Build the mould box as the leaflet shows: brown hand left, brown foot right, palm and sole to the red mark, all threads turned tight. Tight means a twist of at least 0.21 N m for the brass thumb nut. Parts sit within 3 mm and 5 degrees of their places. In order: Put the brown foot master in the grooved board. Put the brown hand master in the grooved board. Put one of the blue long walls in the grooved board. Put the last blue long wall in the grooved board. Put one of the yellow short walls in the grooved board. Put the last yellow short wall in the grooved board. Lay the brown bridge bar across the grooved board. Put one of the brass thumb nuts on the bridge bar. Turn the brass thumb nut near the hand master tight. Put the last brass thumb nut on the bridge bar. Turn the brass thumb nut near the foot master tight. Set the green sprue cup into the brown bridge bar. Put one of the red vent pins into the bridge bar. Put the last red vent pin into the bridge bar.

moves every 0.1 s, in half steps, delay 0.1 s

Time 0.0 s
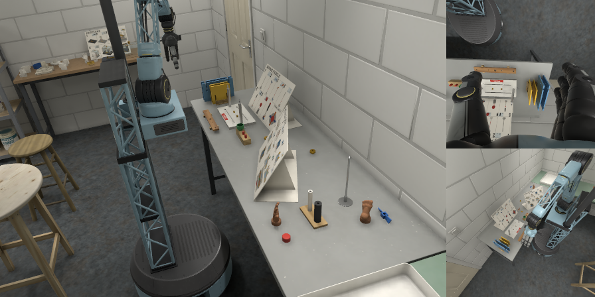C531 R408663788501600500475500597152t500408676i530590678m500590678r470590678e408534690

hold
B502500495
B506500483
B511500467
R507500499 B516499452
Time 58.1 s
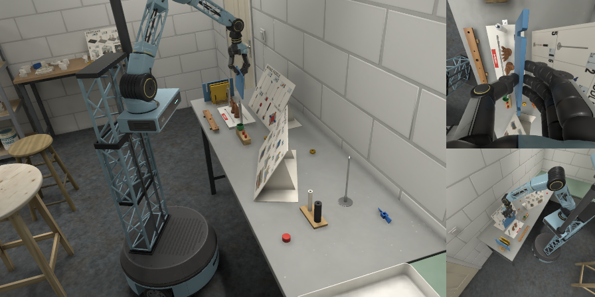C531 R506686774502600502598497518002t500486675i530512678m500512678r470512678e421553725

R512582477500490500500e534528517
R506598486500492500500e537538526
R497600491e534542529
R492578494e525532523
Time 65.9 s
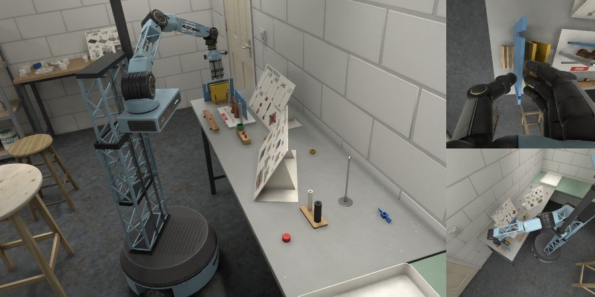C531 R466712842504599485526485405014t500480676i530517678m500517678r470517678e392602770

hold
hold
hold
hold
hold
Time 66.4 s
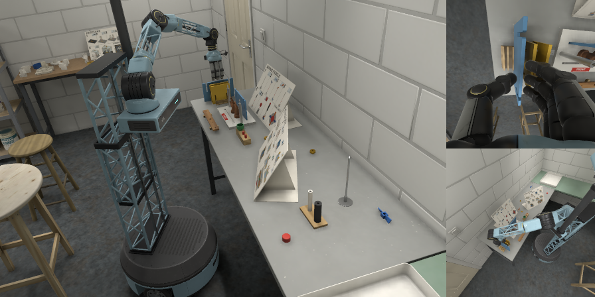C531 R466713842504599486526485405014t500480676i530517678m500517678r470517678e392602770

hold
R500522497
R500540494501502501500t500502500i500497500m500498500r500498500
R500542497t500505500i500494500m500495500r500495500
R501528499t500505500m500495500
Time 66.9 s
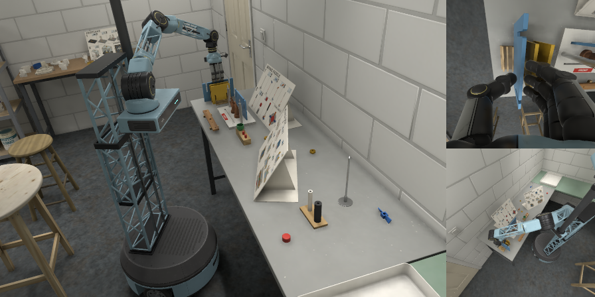C531 R466717841504599486526485404014t500480676i530517679m500517678r470517678e393603771

R499514499t500502500i500494500m500495500r500495500
Rt500499500i500494500m500494500r500495500
Ri500499499m500494500r500499500
Rt500509497i500496498m500497499r500498499
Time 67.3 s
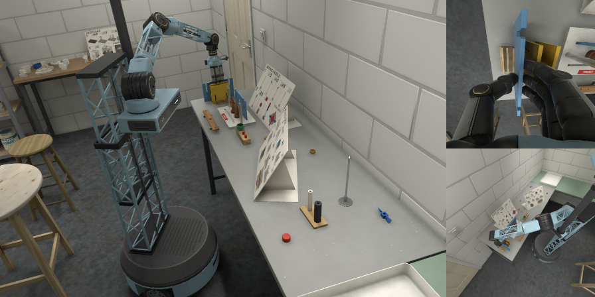C531 R466721841504599486525486404006t500483676i530511679m500512679r470512678e393605772

Rt500517493i500494497m500496497r500494497
Rt500523490i500490496m500492496r500491496
Rt500520491m500491496r500490496
Ri500489496m500490496
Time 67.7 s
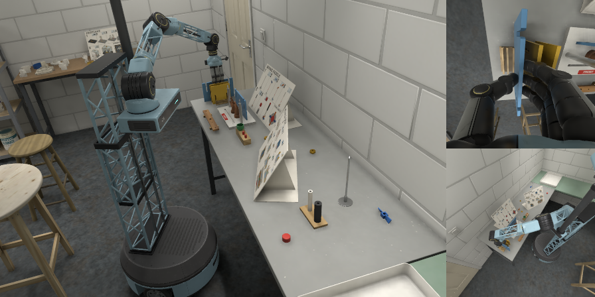C531 R466721841504599486525486404002t500485676i530511678m500511678r470511678e393605772

hold
Re511490494
Re526480489
R501500499e533478488
Re534478486
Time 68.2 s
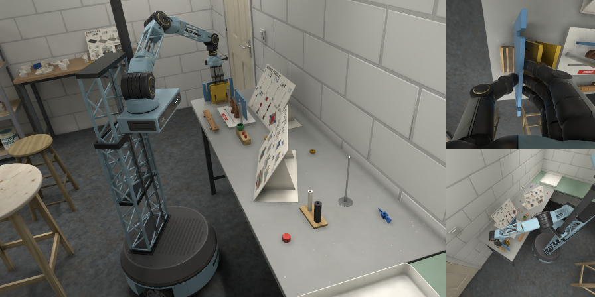C531 R466721841504599486525486404002t500485676i530510678m500511678r470511678e396603771

Re534480486
Re534482486
Re536484485
Re536486485
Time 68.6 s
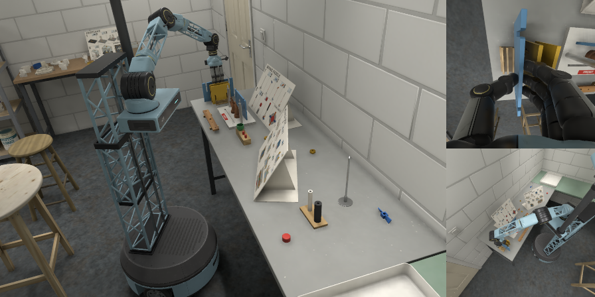C531 R466721841504599486525486404002t500485676i530510678m500511678r470511678e403599768

Re536486485
Re536488485
R499492499
R499478499e511486489
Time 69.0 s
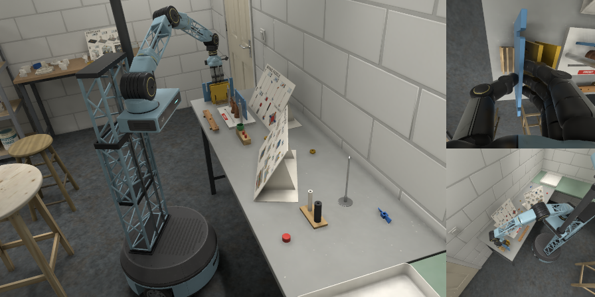C531 R466721841504599486525486404002t500485676i530510678m500511678r470511678e411596765

R499468501e506482489
R501466499e500482492
R500466500
R499468499
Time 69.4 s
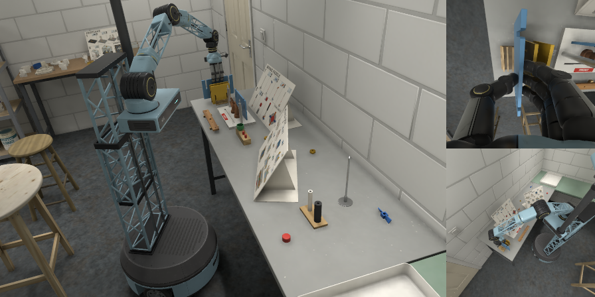C531 R466715841504599486525486404002t500485676i530510678m500511678r470511678e412592763

R500458500
R500444500
R500424500
R499402499
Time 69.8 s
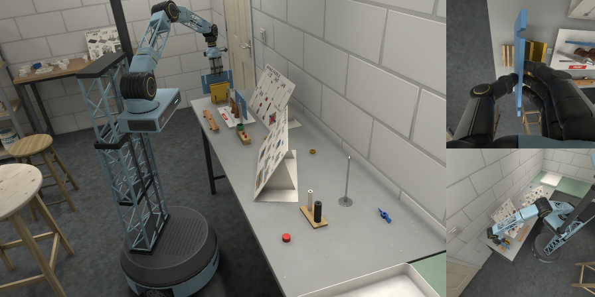C531 R466705841504599486525486404002t500485676i530510678m500511678r470511678e411588760

R500398500
R500412497
R499438496499498501500
R499458493499496501500
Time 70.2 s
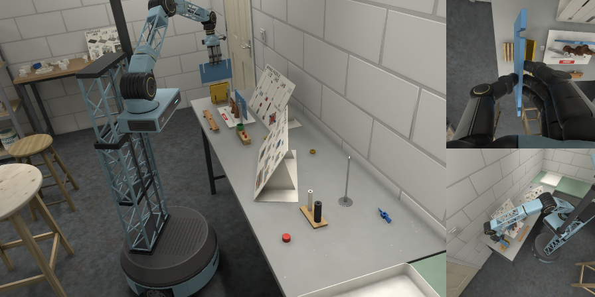C531 R466685841504599487526486404002t500485676i530510678m500511678r470511678e410579755

R492468474501488501500e502462470
R482468447503474503500
R475470421503462506500
R476480401503452506500
